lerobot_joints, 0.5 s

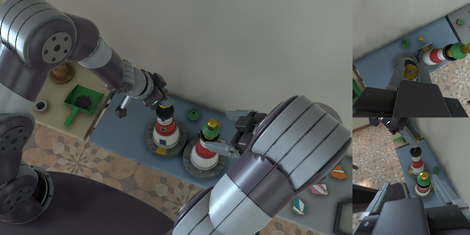R joints 24 21 16 118 -122 -57 30, 387 -163 364, 13 72 -69, 98 -18 0, 92. L joints -17 26 15 120 -44 -15 26, 457 23 294, 41 -32 -86, -61 -80 1, 30. Torso joints 870. Base. Camera 34 -185 1098, 42 17 -89, 39 -92 0
{"right_j1.pos": 24.2, "right_j2.pos": 20.6, "right_j3.pos": 16.2, "right_j4.pos": 118.1, "right_j5.pos": -122.4, "right_j6.pos": -56.8, "right_j7.pos": 29.8, "right_grip.pos": 98, "left_j1.pos": -17.2, "left_j2.pos": 26.3, "left_j3.pos": 15.0, "left_j4.pos": 120.4, "left_j5.pos": -43.8, "left_j6.pos": -15.4, "left_j7.pos": 25.6, "left_grip.pos": 32, "t1.pos": 869.8, "forward.pos": 0.0, "left.pos": 0.0, "turn_left.pos": 0.0}

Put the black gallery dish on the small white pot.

{"right_j1.pos": 24.2, "right_j2.pos": 20.5, "right_j3.pos": 16.2, "right_j4.pos": 118.1, "right_j5.pos": -122.4, "right_j6.pos": -56.8, "right_j7.pos": 29.8, "right_grip.pos": 98, "left_j1.pos": -17.3, "left_j2.pos": 30.5, "left_j3.pos": 23.8, "left_j4.pos": 114.1, "left_j5.pos": -30.9, "left_j6.pos": -20.9, "left_j7.pos": 12.2, "left_grip.pos": 19, "t1.pos": 869.8, "forward.pos": 0.2, "left.pos": -0.1, "turn_left.pos": 0.0}
